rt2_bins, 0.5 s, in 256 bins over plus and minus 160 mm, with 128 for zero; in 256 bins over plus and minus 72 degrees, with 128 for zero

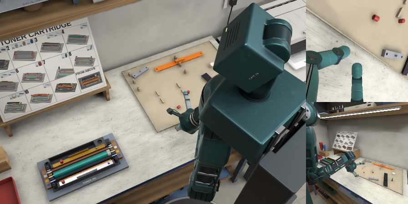R 316 -187 56, 43 -37 -82, -19 -93 32, 87, tips 0 -22 153, 98 57 135, -18 10 152. Base. Camera -147 478 1252, 42 -42 -80, -68 -73 3

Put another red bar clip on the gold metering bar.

0 144 144 135 172 137 95 104 128 128 128 128 128 128 128 128 128 128 128 128
